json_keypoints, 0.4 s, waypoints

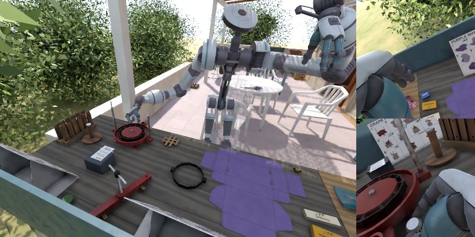R 346 -721 37, 63 53 -57, 64 -77 0, 12, tips 21 35 153, 23 81 155, 9 55 80. L 693 202 634, 0 0 -100, -100 0 0, 119, tips 21 14 152, 30 -130 154, 6 -130 154. Base. Camera 1426 -255 743, -86 -9 -49, -13 99 4
{"right": {"points": [270.6, -784.5, 104.6, 336.0, -708.6, 36.7, 356.6, -733.3, 36.5], "thumb": [21.2, 35.1, 152.7], "index": [23.4, 80.8, 154.5], "middle": [8.8, 54.7, 79.6]}, "left": {"points": [693.3, 201.7, 754.0, 623.7, 201.9, 634.0, 762.7, 201.8, 633.9], "thumb": [21.5, 13.6, 151.9], "index": [29.9, -129.6, 153.6], "middle": [5.8, -130.1, 154.5]}, "base": [0.0, 0.0, 0.000]}

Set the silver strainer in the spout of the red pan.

{"right": {"points": [254.3, -789.7, 136.3, 325.9, -719.9, 69.2, 338.3, -735.6, 69.1], "thumb": [22.6, 49.4, 148.9], "index": [25.5, 66.6, 150.5], "middle": [8.8, 54.9, 79.4]}, "left": {"points": [693.2, 201.8, 754.0, 623.5, 201.9, 634.1, 762.5, 201.9, 633.9]}, "base": [-0.1, 0.0, 0.000]}
